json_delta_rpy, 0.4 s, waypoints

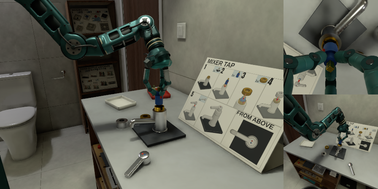R 434 -325 995, 0 0 -100, 17 99 0, 15, tips 0 -16 151, 13 8 151, -13 8 152. Camera -126 -830 1229, 65 70 -31, 72 -69 -4

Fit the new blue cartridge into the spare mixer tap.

{"arm": {"position": {"x": 1.5, "y": -0.7, "z": -5.2}, "rotation": {"roll": 0.0, "pitch": 0.0, "yaw": -0.5}, "grip": 0.01, "thumb": {"thumb_x": 0.0, "thumb_y": 16.7, "thumb_z": -8.9}, "index": {"index_x": -19.0, "index_y": -13.0, "index_z": -13.0}, "middle": {"middle_x": 20.0, "middle_y": -13.0, "middle_z": -13.0}}}
